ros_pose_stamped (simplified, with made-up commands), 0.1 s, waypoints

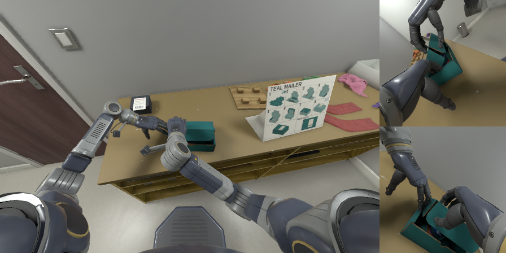R 466 64 941, 46 -1 -89, 89 11 45, 41, tips 16 17 125, 21 73 125, 4 74 125, -13 68 122, -27 71 109. L 490 161 867, 1 -27 -96, 0 96 -27, 96, tips 15 12 123, 21 -102 125, 4 -106 125, -13 -107 121, -28 -105 102. Base. Head -1 51. Camera 106 -1 1415, 63 -1 -78, -1 -100 0
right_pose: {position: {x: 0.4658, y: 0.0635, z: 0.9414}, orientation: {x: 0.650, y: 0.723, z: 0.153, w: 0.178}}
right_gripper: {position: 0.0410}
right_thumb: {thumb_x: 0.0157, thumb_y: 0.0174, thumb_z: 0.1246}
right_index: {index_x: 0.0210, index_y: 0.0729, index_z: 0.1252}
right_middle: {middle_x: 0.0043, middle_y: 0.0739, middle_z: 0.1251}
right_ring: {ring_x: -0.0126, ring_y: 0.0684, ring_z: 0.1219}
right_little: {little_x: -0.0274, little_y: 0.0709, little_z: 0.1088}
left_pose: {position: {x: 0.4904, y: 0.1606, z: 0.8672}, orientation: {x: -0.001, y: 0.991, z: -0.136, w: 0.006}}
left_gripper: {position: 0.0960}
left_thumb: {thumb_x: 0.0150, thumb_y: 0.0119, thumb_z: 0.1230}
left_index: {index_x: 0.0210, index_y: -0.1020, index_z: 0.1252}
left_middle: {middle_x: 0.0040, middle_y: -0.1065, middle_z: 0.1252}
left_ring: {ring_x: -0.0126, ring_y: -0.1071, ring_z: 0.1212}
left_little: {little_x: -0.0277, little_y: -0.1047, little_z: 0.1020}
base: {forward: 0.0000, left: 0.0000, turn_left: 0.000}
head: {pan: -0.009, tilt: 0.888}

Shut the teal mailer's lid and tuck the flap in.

right_pose: {position: {x: 0.4642, y: 0.0638, z: 0.9275}, orientation: {x: 0.644, y: 0.718, z: 0.169, w: 0.203}}
right_gripper: {position: 0.0236}
right_thumb: {thumb_x: 0.0159, thumb_y: 0.0254, thumb_z: 0.1237}
right_index: {index_x: 0.0211, index_y: 0.0701, index_z: 0.1252}
right_middle: {middle_x: 0.0043, middle_y: 0.0720, middle_z: 0.1251}
right_ring: {ring_x: -0.0126, ring_y: 0.0683, ring_z: 0.1220}
right_little: {little_x: -0.0273, little_y: 0.0707, little_z: 0.1088}
left_pose: {position: {x: 0.4900, y: 0.1645, z: 0.8528}, orientation: {x: -0.009, y: 0.995, z: -0.104, w: -0.001}}
left_gripper: {position: 0.0870}
left_index: {index_x: 0.0216, index_y: -0.0909, index_z: 0.1280}
left_middle: {middle_x: 0.0037, middle_y: -0.0874, middle_z: 0.1272}
left_ring: {ring_x: -0.0126, ring_y: -0.1069, ring_z: 0.1213}
left_little: {little_x: -0.0276, little_y: -0.1049, little_z: 0.1022}
base: {forward: 0.0002, left: 0.0006, turn_left: -0.001}
head: {pan: -0.021, tilt: 0.887}
